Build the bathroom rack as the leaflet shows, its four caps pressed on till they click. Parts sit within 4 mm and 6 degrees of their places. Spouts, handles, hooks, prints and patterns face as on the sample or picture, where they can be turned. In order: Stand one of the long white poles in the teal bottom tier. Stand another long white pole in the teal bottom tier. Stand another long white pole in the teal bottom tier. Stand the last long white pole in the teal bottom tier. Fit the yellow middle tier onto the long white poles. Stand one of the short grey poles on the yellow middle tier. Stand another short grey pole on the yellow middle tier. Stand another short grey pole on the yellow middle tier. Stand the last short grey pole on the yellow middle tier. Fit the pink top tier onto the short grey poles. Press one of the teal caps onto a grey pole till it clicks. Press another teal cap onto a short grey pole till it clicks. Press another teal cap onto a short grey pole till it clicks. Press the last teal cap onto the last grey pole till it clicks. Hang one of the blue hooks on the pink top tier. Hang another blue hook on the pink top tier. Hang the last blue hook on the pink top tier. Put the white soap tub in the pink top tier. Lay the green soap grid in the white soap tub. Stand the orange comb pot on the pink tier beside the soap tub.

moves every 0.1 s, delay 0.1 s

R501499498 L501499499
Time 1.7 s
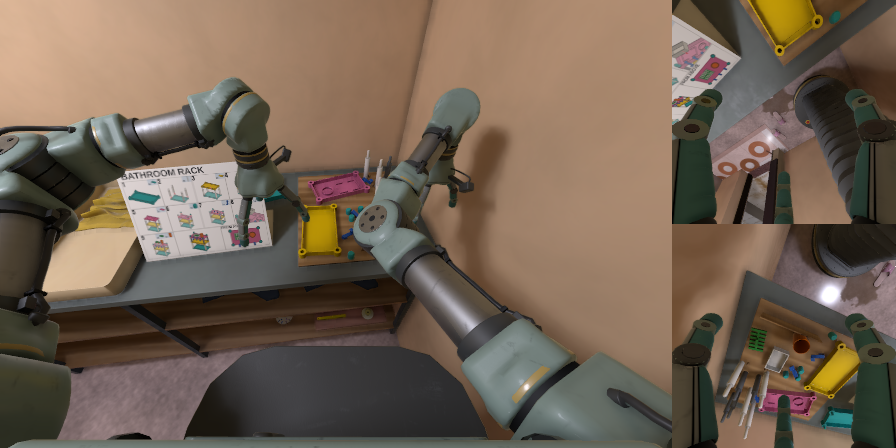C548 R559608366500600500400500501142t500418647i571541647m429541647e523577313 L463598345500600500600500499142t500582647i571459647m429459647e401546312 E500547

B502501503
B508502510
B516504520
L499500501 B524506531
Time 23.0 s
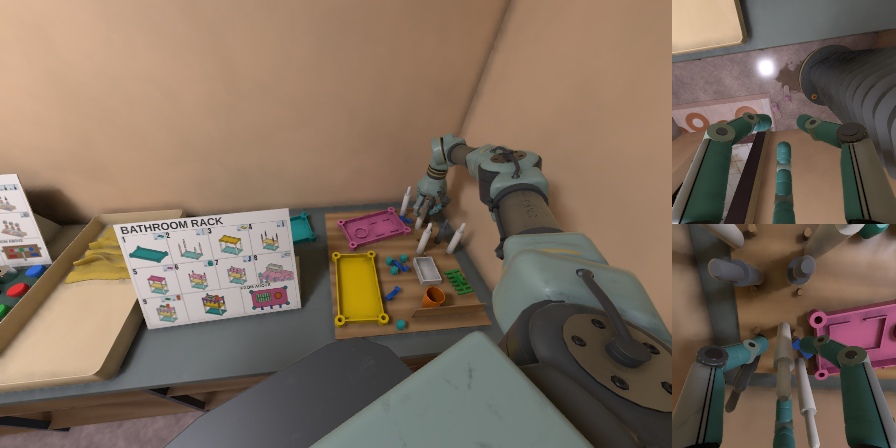C546 R581643408500600500407500537041t500472647i524514646m476514646e582563340 L396578251500600500588500547034t500525646i521488647m479488647e360540194 E472545

Rt500505500i497498500m503498500
Rt500505500i497498500m503498500
Rt500505500i497498500m503498500
Rt500505500i496498500m504498500
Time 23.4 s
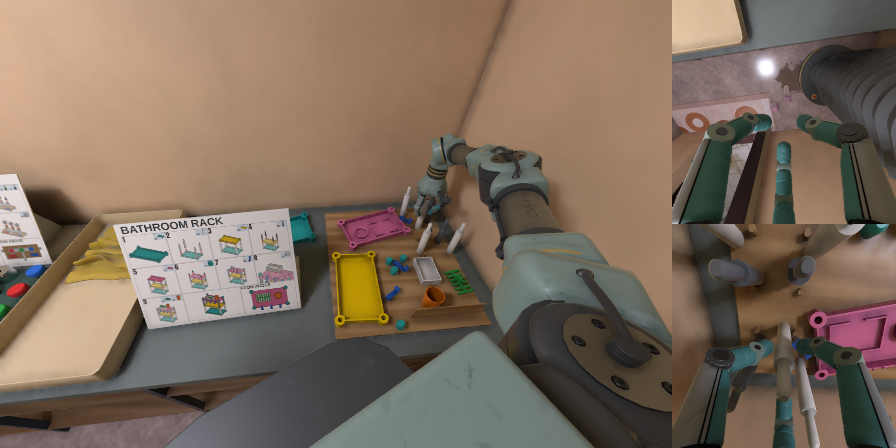C546 R581643408500600500407500537030t500479647i521512646m479512646e582563340 L396578251500600500588500547034t500525646i521488647m479488647e360540194 E472545

Rt500505500
Rt500505500i496498500m504498500
Rt500505500i496498500m504498500
Rt500505500i496498500
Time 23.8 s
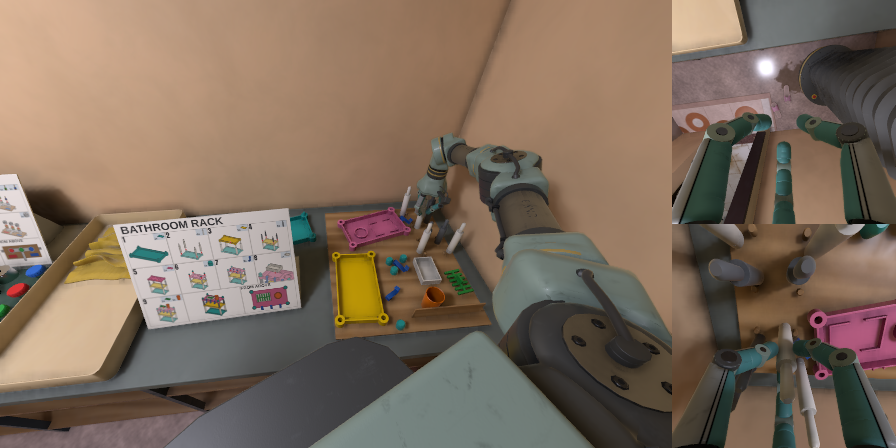C546 R581643408500600500407500537021t500484647i517510646m483510646e582563340 L396578251500600500588500547034t500525646i521488647m479488647e360540194 E472545

Rt500503498i497498498m503498498
Rt500507496i491494495m509494495
Rt500511493i485491491m515491491
R500497498t500512493i485491491m516491491
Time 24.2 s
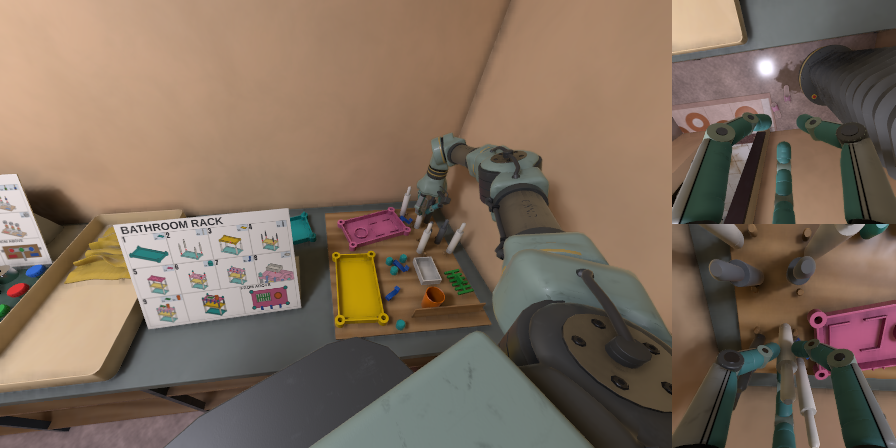C546 R581643408500600500407500537017t500487646i516509646m484509646e582563340 L396578251500600500588500547034t500525646i521488647m479488647e360540194 E472545

R500491498
R500483498m515492492
R498472498t500511495
R496465497
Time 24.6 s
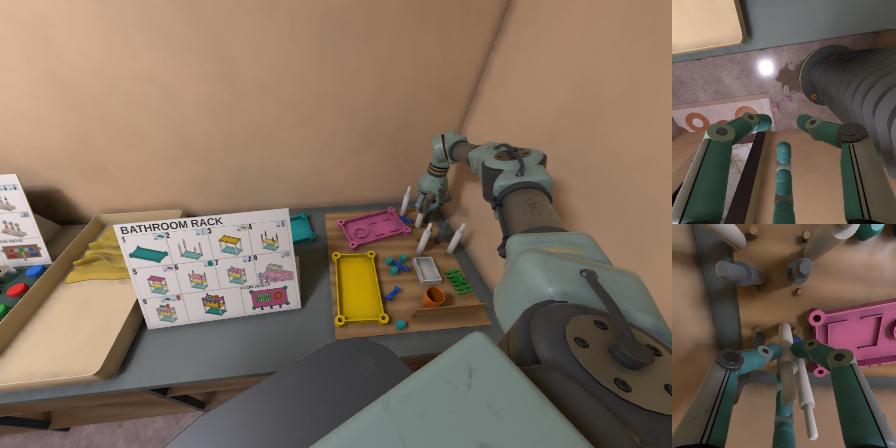C546 R581640408500600500407500537016t500487646i515509646m485509646e583562340 L396578251500600500588500547034t500525646i521488647m479488647e360540194 E472545

R493465497
R489472497
R484481496
R478487495500499500500
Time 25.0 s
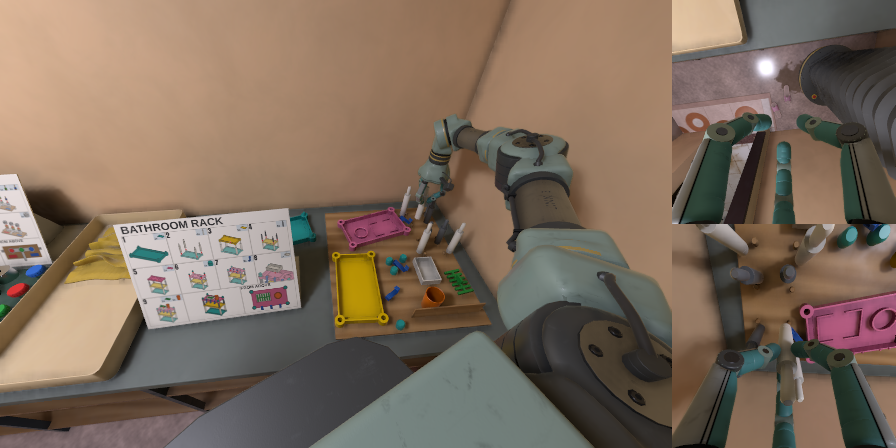C546 R578629408500600500407500537016t500487646i515509646m485509646e586555339 L396578251500600500588500547034t500525646i521488647m479488647e360540194 E472545

R467491494
R455492492500498500500
R443493490
R436494489500498500500
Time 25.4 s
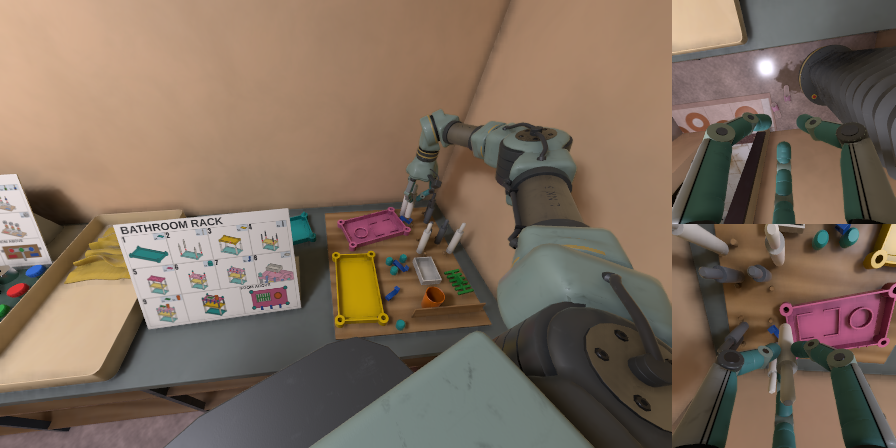C546 R566626406500600500407500535016t500487646i515509646m485509646e586553339 L396578251500600500588500547034t500525646i521488647m479488647e360540194 E472545

R433494489500498500500
R432495489500498500500e467494512
R432495489500498501500
R432496489500498501500
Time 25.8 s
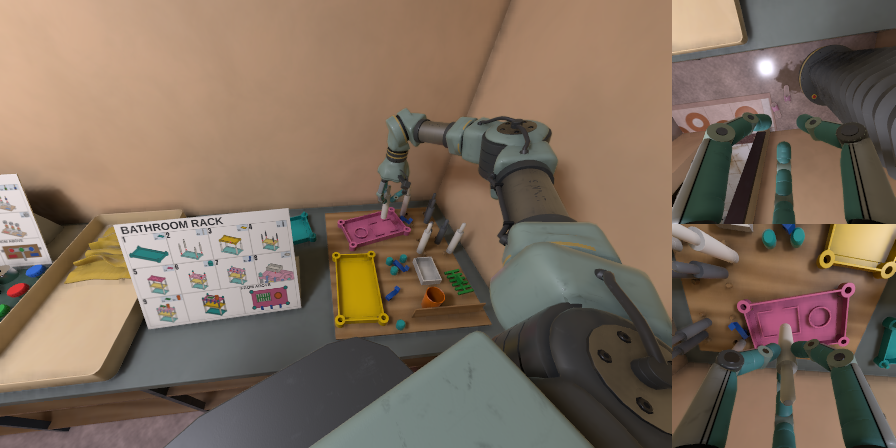C546 R542625403501600500406500533016t500487646i515509646m485509646e578551342 L396578251500600500588500547034t500525646i521488647m479488647e360540194 E472545

R433496489500498501500
R433497489500498500500
R433498489500498500500
R433499489500498500500
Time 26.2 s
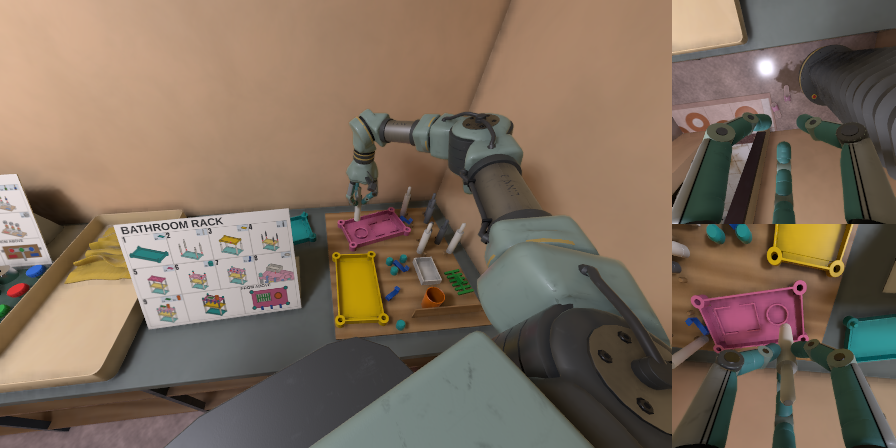C546 R518624400500600500405500531016t500487646i515509646m485509646e565550346 L396578251500600500588500547034t500525646i521488647m479488647e360540194 E472545

R433500489500498500500
R435501490500498500500
R440503490500498501500
R448505491500498501500
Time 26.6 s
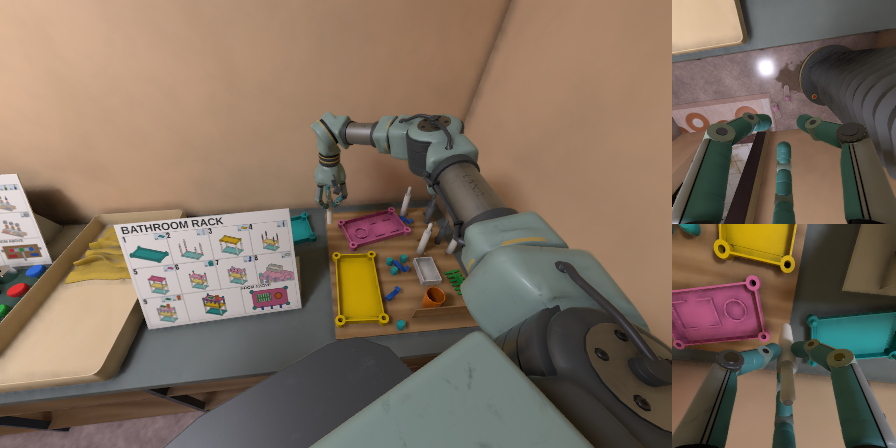C546 R494625397501600500404501529016t500487646i515509646m485509646e547551348 L396578251500600500588500547034t500525646i521488647m479488647e360540194 E472545

R460509493
R472512495
R486514497
R495515498
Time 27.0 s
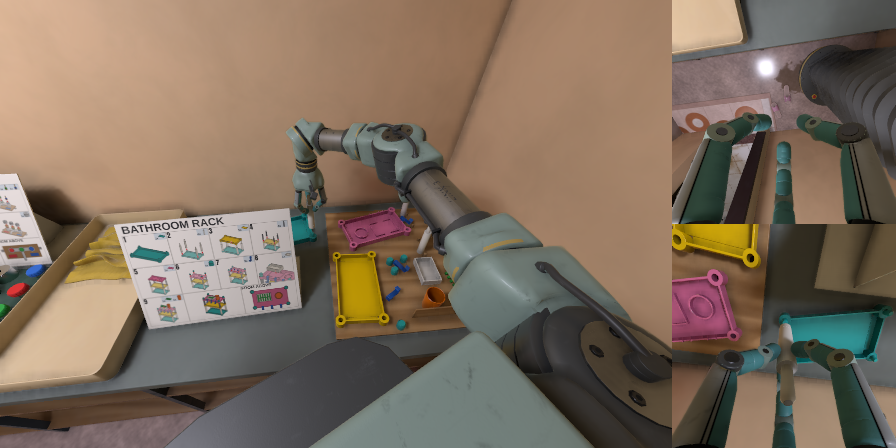C546 R480629395500600500404500527016t500487646i515509646m485509646e532554347 L396578251500600500588500547034t500525646i521488647m479488647e361540194 E472545

R501511499
R502506499
R502502498
R502501498
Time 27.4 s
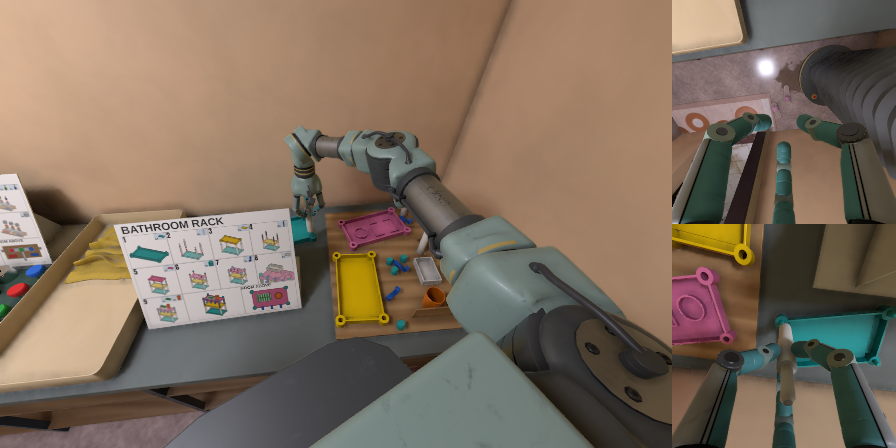C546 R479633395500600500404500527016t500487646i515509646m485509646e529558346 L396578251500600500588500547034t500525646i521488647m479488647e360540194 E472545

hold
hold
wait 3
R503499499
R504499499
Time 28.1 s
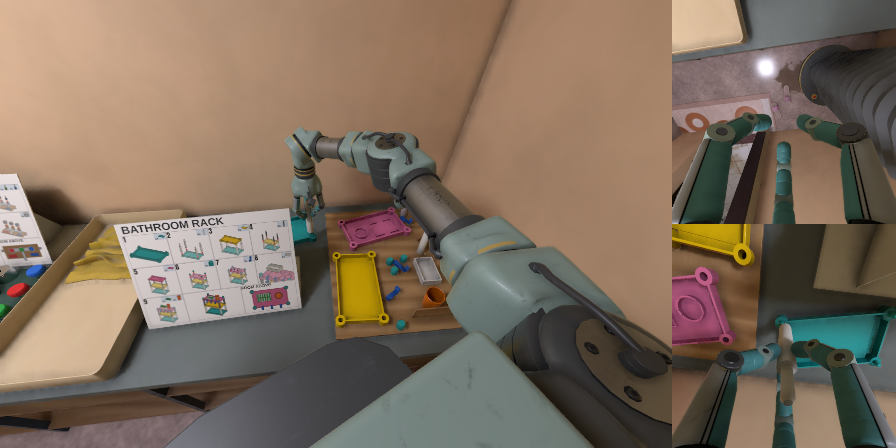C546 R479633395500600500404500527016t500487646i515509646m485509646e529558346 L396578251500600500588500547034t500525646i521488647m479488647e360540194 E472545

hold
hold
hold
R504502498501499500500
R507506498t500517491i478488486m522488486
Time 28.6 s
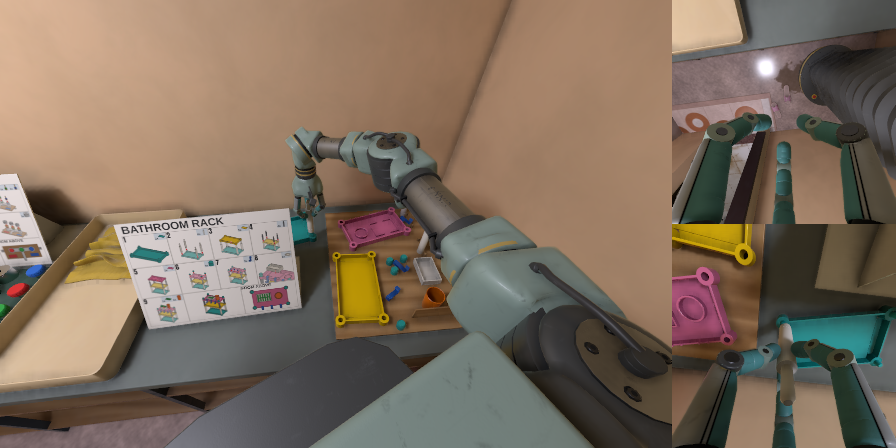C546 R480633395500600500404500527016t500487646i515509646m485509646e530558347 L396578251500600500588500547034t500525646i521488647m479488647e360540194 E472545

R507510498501500500500t500520488i474486482m526485482
R506510499i473485481m527485481
R503511499
R503512498t500520488
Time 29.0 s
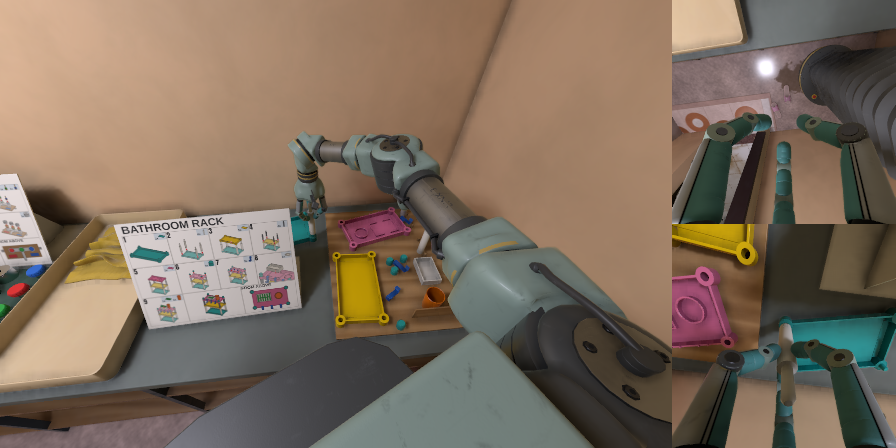C546 R481636395500600501404500527015t500488646i515509645m485509645e531560347 L396578251500600500588500547034t500525646i521488647m479488647e360540194 E472545

R502513498
R503515498
R503517498
R504518498
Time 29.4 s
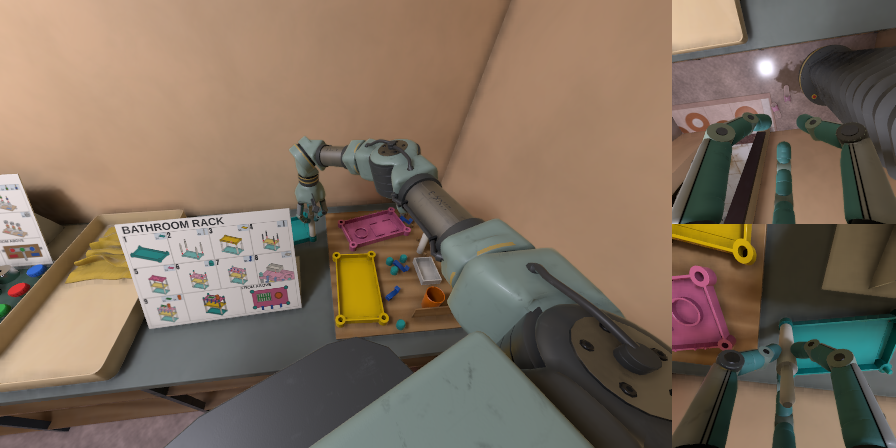C545 R481639396500600501404499527015t500488645i515509645m485509645e531562347 L396578251500600500588500547034t500525646i521488647m479488647e360540195 E472545

R503515498
R504515498
hold
hold
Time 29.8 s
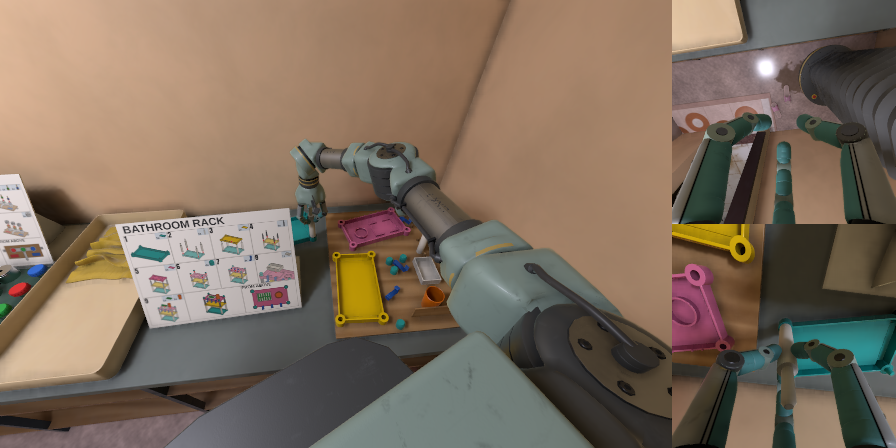C545 R481641396499600502404499527014t500489645i514509645m485509645e530563348 L396578252500600500588500547034t500525646i521488647m479488647e360540196 E472545

R504511498t500515492i480488488m520488488
R503507498t500505498i493495497m507496497
R502504498t500499500i500500501m500500501
R502501498t500498500i501501500m499501500
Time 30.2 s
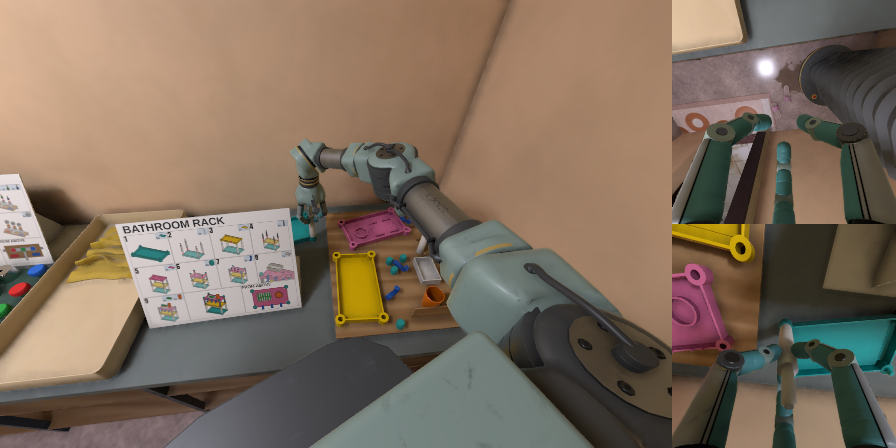C545 R481641396499600502404499527015t500488645i515509645m485509645e530563347 L396578252500600500588500547034t500525646i521488647m479488647e360540196 E472545

R502499498t500497500i502501500m498501500
R501495498t500496500i503502499m497502499
R501489497t500486500i510505500m490505500
R502482497t500487501i509505501m491505501
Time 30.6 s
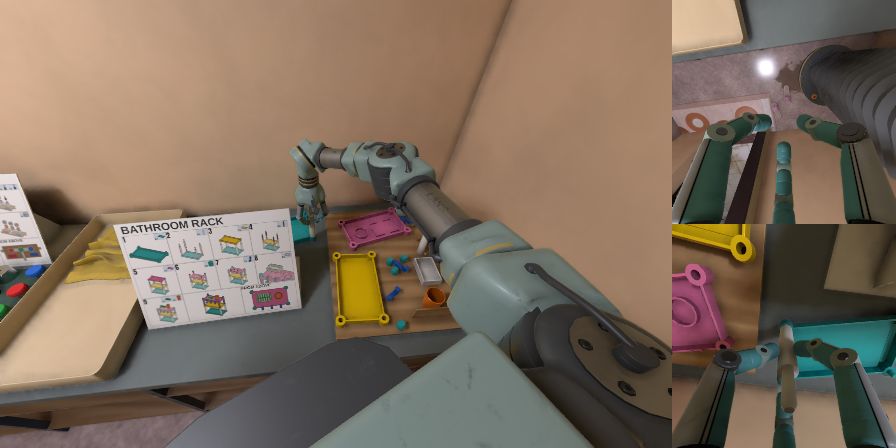C546 R481641395500600501404500527022t500485645i518511645m482511645e530562346 L396578251500600500589500547034t500525646i521488647m479488647e360540194 E472545

R502473498t500490501i505503501m495503501
R502466499
R501461499
R502460499t500499500
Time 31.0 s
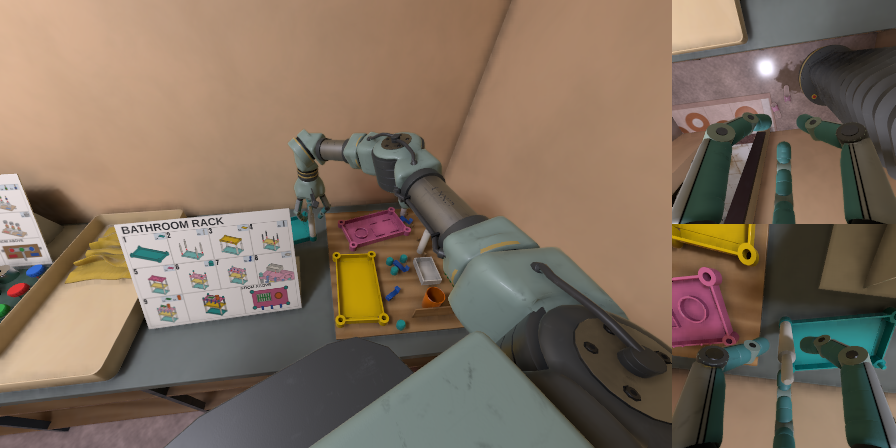C546 R481633395500600501404500527042t500472646i525515646m475515646e532557347 L396578251500600500588500547034t500525646i521488647m479488647e360540194 E472545

R507465500501502500500
R515471503502504500500
R529478508504508500500
R542482513505511501500
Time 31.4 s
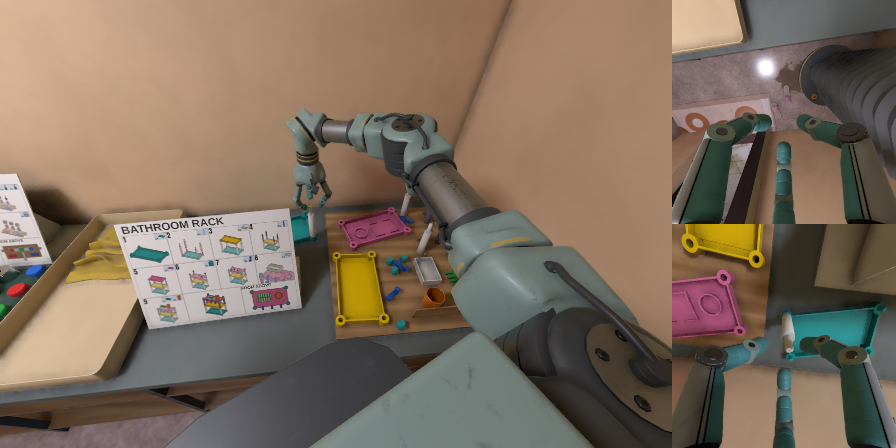C546 R483621396500600502404499529042t500471646i525515646m475515646e536549348 L396578251500600500588500547034t500525646i521488647m479488647e361540194 E472545

R554488517506513501500
R560491519506514501500
R562494520507515500500
R562495521507515500500
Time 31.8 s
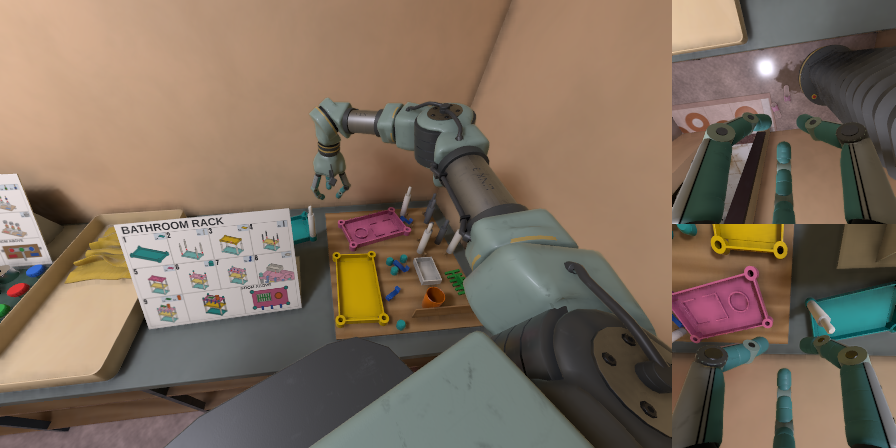C546 R500616401500600509409496542042t500471646i525515646m475515646e551546348 L396578251500600500588500547034t500525646i521488647m479488647e360540194 E472545

R562496521507515500500
R562496521507515500500
R562496520507515500500
R562496520507515500500
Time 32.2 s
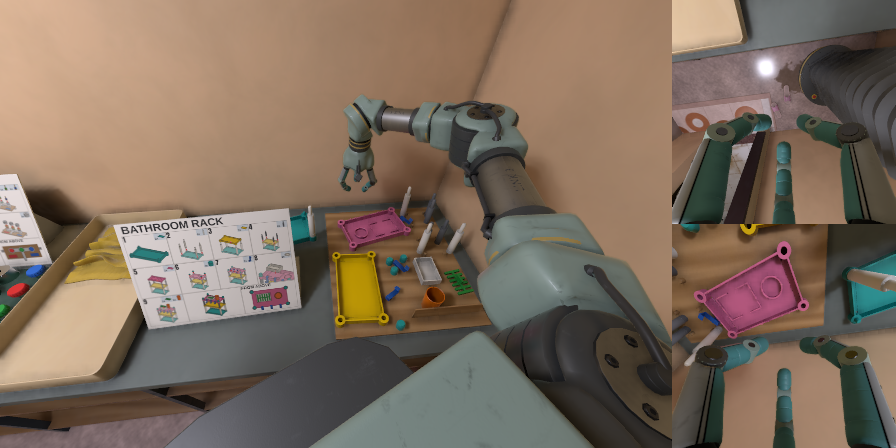C546 R521615409502598517419492558042t500471646i525515646m475515646e566546346 L396578251500600500588500547034t500525646i521488647m479488647e360540194 E472545

R562497520507515500500
R562498521507515500500e522503493
R561500520507515500500e520504492
R560501520507514500500e515505495
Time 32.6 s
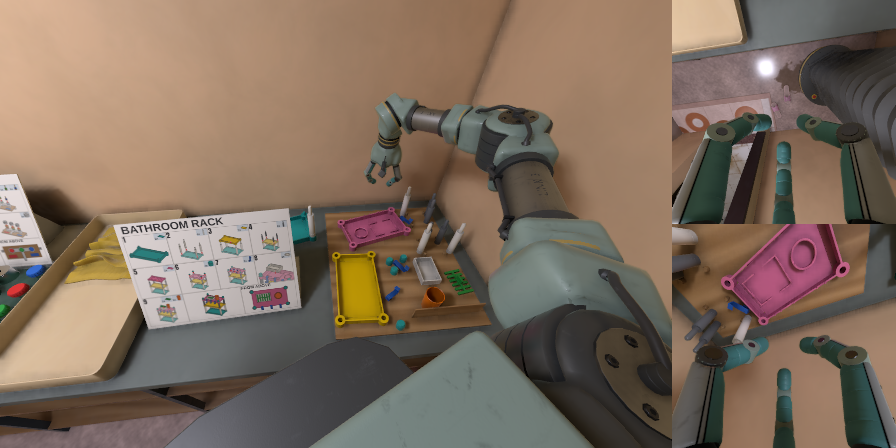C546 R543614417506597525431486571042t500471646i525515646m475515646e577547342 L396578251500600500588500547034t500525646i521488647m479488647e360540194 E472545

R555504517507513500500
R547505515506512500500
R535508511505509500500
R524511507504507500500
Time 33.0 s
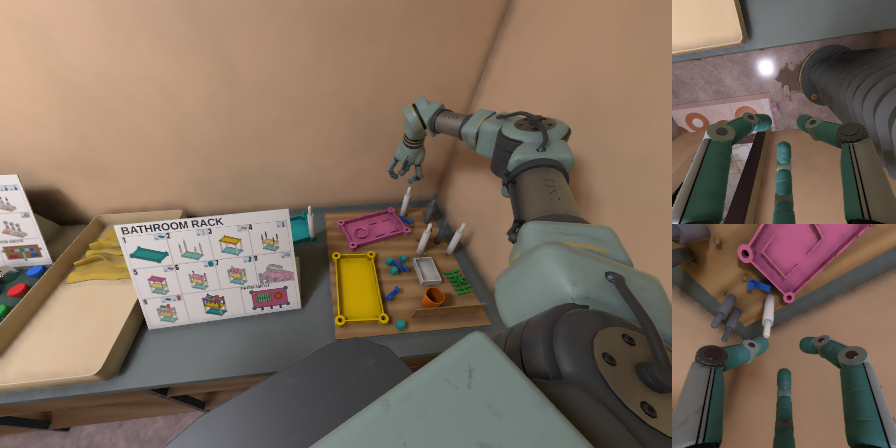C546 R564616424511594531444480580042t500471646i525515646m475515646e583549340 L396578251500600500588500547034t500525646i521488647m479488647e360540194 E472545

R513513503
R505512501
R501509499
hold
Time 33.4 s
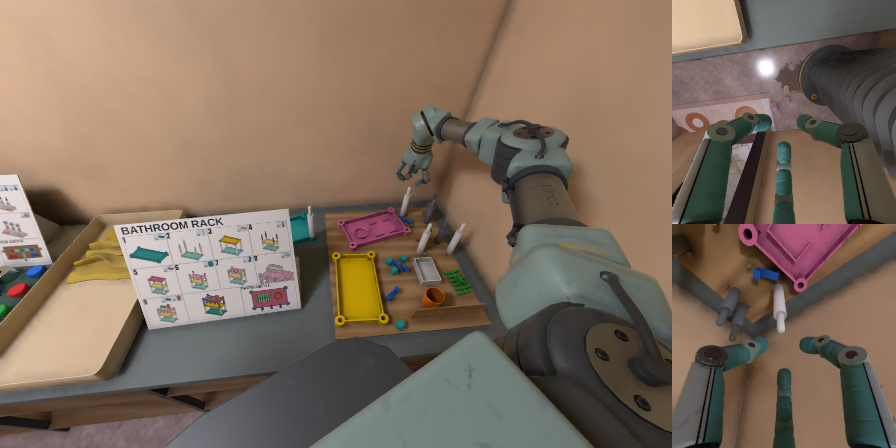C546 R570620426513593533449477583042t500471646i525515646m475515646e584552340 L396578251500600500588500547034t500525646i521488647m479488647e360540194 E472545

R500501498
R500499498
hold
hold
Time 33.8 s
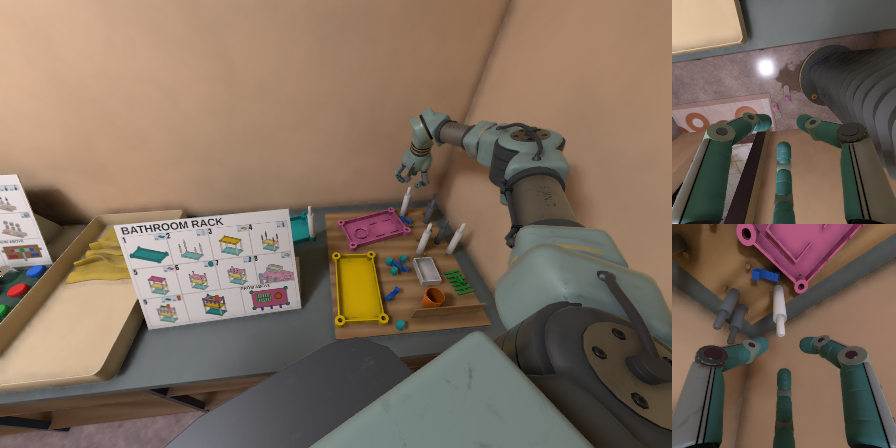C546 R570622426513593533449477583042t500471646i525515646m475515646e584553340 L396578251500600500588500547034t500525646i521488647m479488647e360540194 E472545

hold
hold
R499498498
R498498498
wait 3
R501503497500501500500
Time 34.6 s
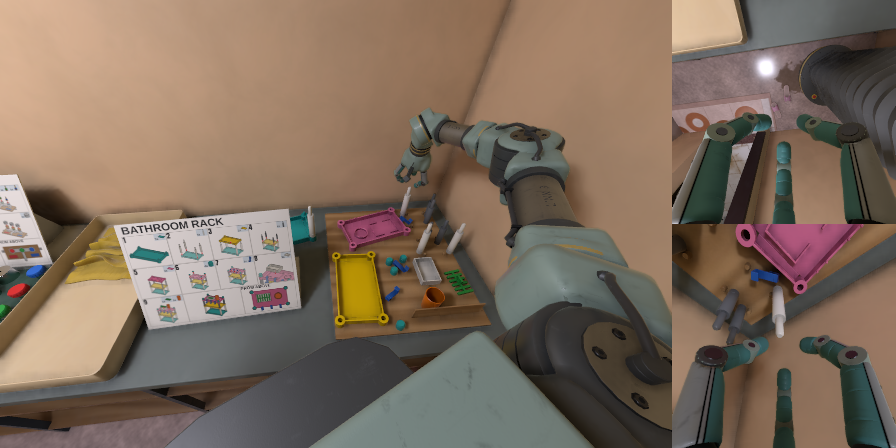C546 R570622426513593533449477583042t500471646i525515646m475515646e584553340 L396578251500600500588500547034t500525646i521488647m479488647e360540194 E472545

R502510497
R502520497501501501500
R501528498
R501534498
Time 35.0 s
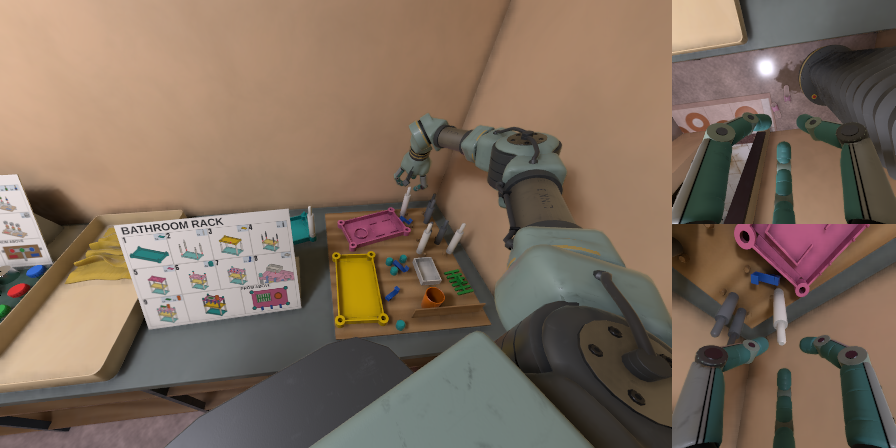C546 R570627426513593534450477583042t500471646i525515646m475515646e584555340 L396578251500600500588500547034t500525646i521488647m479488647e360540194 E472545

R500536498500500500500
R500532498
R499526498
R500518498
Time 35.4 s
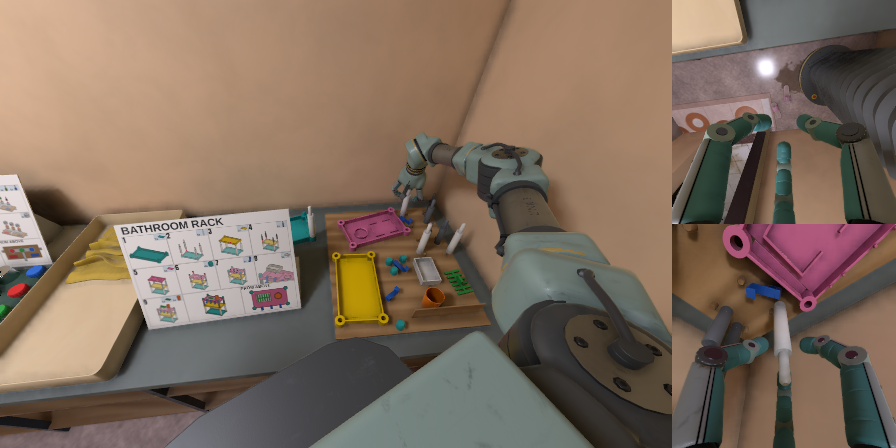C546 R570639426513593534450477583042t500471646i525515646m475515646e581562340 L396578251500600500588500547034t500525646i521488647m479488647e360540194 E472545

R500513498
R500507498
hold
hold
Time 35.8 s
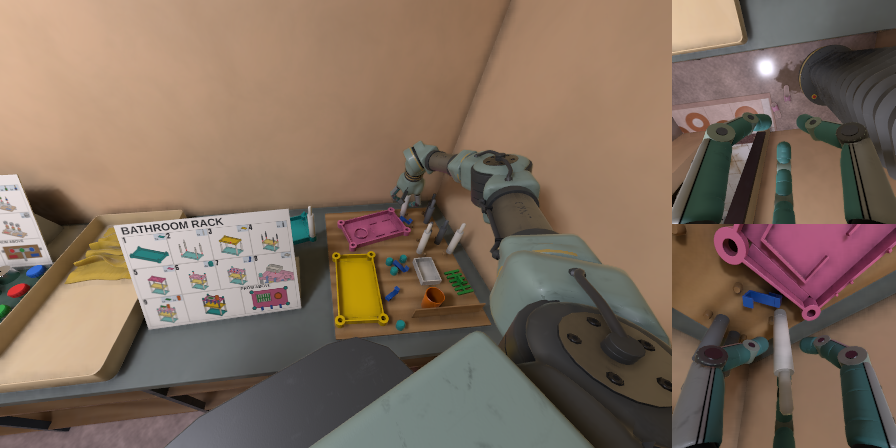C546 R570644426512593534450477583042t500471646i525515646m475515646e580566341 L396578251500600500588500547034t500525646i521488647m479488647e360540194 E472545

hold
Rt500503500i498498500m503498500
Rt500504500i497498500
Rt500504500m503498500
Rt500504500i497498500m503498500
Rt500504500i497498500m503498500
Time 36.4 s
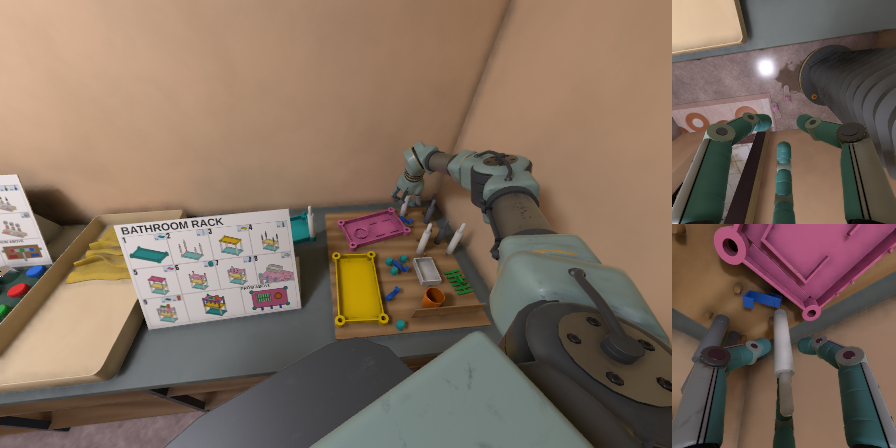C546 R570644426512593534450477583036t500475646i522513646m478513646e580566341 L396578251500600500588500547034t500525646i521488647m479488647e360540194 E472545

Rt500504500i497498500m503498500
Rt500504500i497498500m504498500
Rt500504500i497498500m504498500
Rt500504500i497498500m504498500
